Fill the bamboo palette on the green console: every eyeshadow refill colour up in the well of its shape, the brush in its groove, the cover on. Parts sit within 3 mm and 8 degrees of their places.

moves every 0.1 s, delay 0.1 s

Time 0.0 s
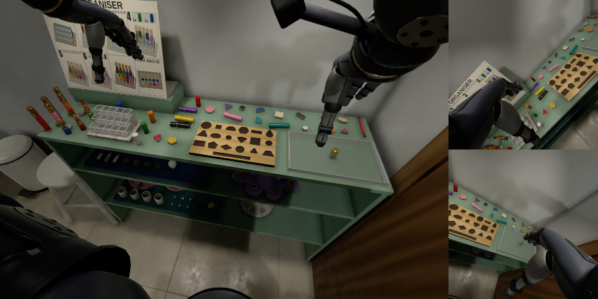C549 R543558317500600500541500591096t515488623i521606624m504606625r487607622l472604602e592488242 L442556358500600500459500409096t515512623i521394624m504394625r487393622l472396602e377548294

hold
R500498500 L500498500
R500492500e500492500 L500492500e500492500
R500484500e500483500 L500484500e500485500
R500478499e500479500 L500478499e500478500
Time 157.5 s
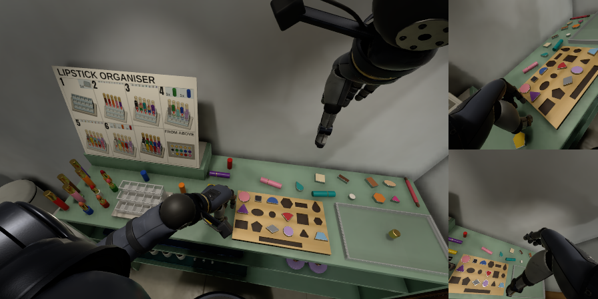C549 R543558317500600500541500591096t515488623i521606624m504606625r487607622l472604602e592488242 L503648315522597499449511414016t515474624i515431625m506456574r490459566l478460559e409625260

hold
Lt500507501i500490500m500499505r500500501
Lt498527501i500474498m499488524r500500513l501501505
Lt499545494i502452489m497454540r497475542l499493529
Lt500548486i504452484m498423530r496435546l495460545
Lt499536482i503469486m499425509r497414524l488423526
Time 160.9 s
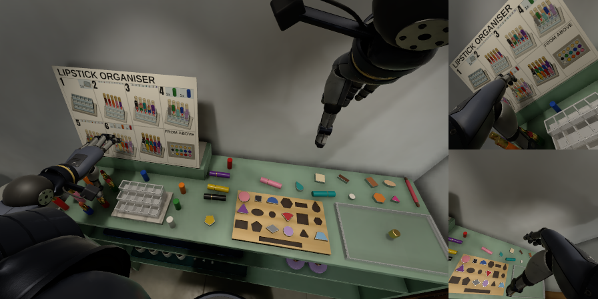C549 R543558317500600500541500591096t515488623i521606624m504606625r487607622l472604602e592488243 L412625340503592539490539408096t515536606i521370607m504370608r487370604l470376585e396605222

L450500514505483504500
L450500513504485504500
L454500513504487504500
L460500512504489504500
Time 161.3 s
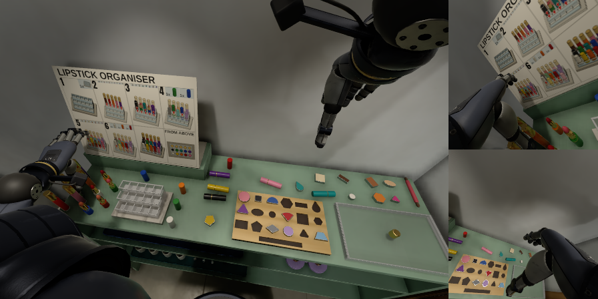C549 R543558317500600500541500591096t515488623i521606624m504606625r487607622l472604602e592488242 L389625346488589544511545411096t515536606i521370607m504370608r487370604l470376585e400612226

L466501510503491504500
L472503508502493503500
L481508505502495502500
L491516502
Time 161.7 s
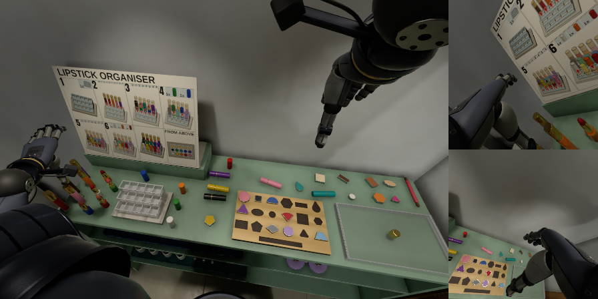C549 R543558317500600500541500591096t515488623i521606624m504606625r487607622l472604602e592488242 L373625351478586545520550416096t515536606i521370607m504370608r487370604l470376585e401615232

L498521500
L500526499
L499535499
L497543498
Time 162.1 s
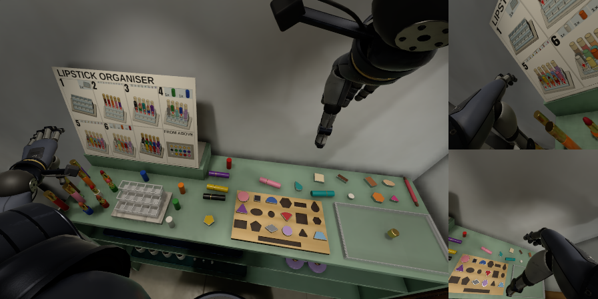C549 R543558317500600500541500591096t515488623i521606624m504606625r487607622l472604602e591488243 L371628352476586545521550416096t512536605i521370607m504370608r487370604l470376585e401617234

L495550497t507500502
R493500504 L495505503499500499500t510499503
Lt512499504
L495503506508500501500t510502500
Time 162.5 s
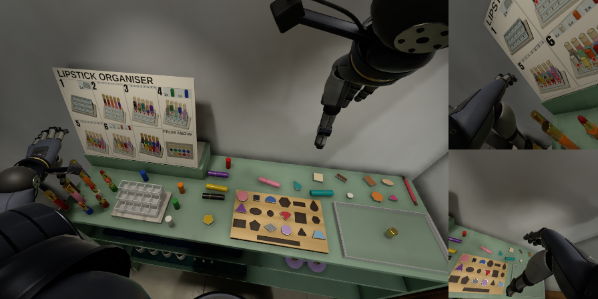C549 R543559317499600501541500591096t515488623i521606624m504606625r487607622l472604602e590488244 L371629353477590537522541412096t511534607i521370607m504370608r487370604l470376585e397615238

Lt500501499
L506494498t497501499
R504499496 L504497499503501501500t496501499
hold
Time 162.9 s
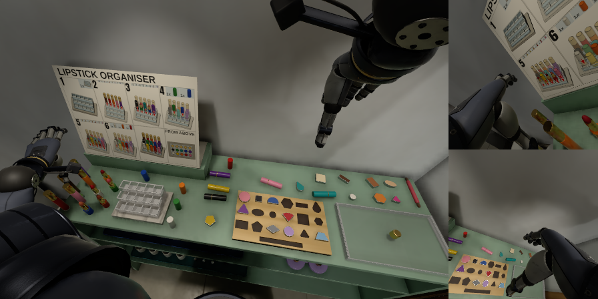C549 R543558317500600500541500591096t515488623i521606624m504606625r487607622l472604602e592488243 L371629353477588542522547414096t517536607i521370607m504370608r487370604l470376585e401617236

R497501503
hold
L501498499
R502500498
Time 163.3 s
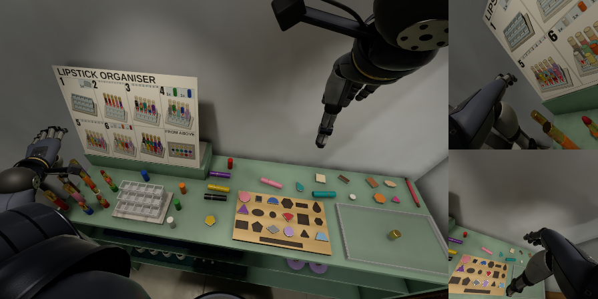C549 R543558317500600500541500591096t515488623i521606624m504606625r487607622l472604602e593488242 L372630353477587543521548415096t515536607i521370607m504370608r487370604l470376585e402617234

L502502499501500500500
L501508500501499500500
L501512500502499500500
L502513499
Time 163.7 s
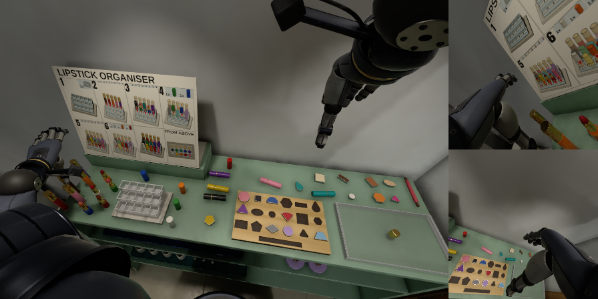C549 R543558317500600500541500591096t515488623i521606624m504606625r487607622l472604602e592488242 L372631353476587544521549415096t515537607i521370607m504370608r487370604l470376585e403618235

L502515498501500501500
L501515498501500501500
L500516498501500500500
L499516499
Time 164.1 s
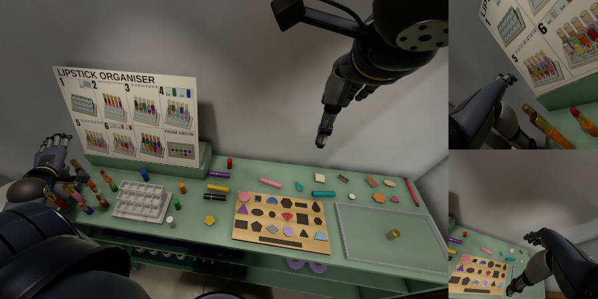C549 R543558317500600500541500591096t515488623i521606624m504606625r487607622l472604602e592488243 L372637353476586546521551416096t515537607i521370607m504370608r487370604l470376585e406620233

L499515499t499500500
L500513499
L500511498t500500499
L499509497t499500499
